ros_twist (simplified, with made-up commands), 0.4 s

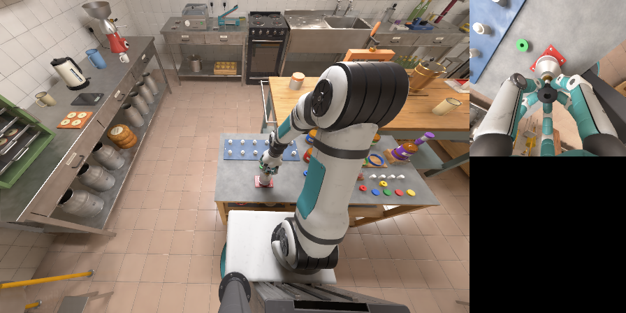R 444 14 171, 0 0 -100, -99 17 0, 29, tips 0 -22 146, 21 -7 146, 13 18 146, -13 18 146, -22 -7 146. Base. Camera 12 189 929, 55 2 -83, 3 -100 0

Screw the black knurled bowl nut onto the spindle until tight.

twist: {linear: {x: 0.000, y: 0.000, z: -0.040}, angular: {x: 0.00, y: 0.00, z: 0.00}}
gripper: {position: 0.013}
thumb: {thumb_x: 0.000, thumb_y: 0.000, thumb_z: 0.000}
index: {index_x: 0.000, index_y: 0.000, index_z: 0.000}
middle: {middle_x: 0.000, middle_y: 0.000, middle_z: 0.000}
ring: {ring_x: 0.000, ring_y: 0.000, ring_z: 0.000}
little: {little_x: 0.000, little_y: 0.000, little_z: 0.000}
cmd_vel: {linear: {x: 0.000, y: 0.000}, angular: {z: 0.000}}
